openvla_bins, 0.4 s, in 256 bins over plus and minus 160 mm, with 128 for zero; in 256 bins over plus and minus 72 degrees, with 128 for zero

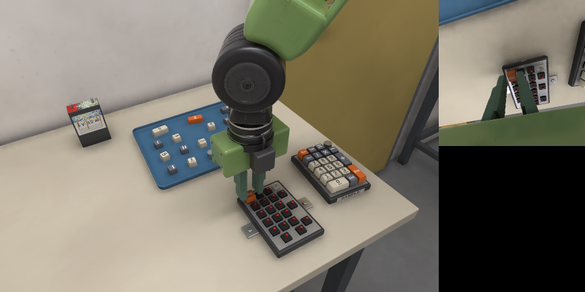R 53 84 546, 6 76 65, 89 -33 32, 21. Base. Camera 452, -5 -76 -65

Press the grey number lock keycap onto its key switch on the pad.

125 100 151 128 126 126 64 128 128 128
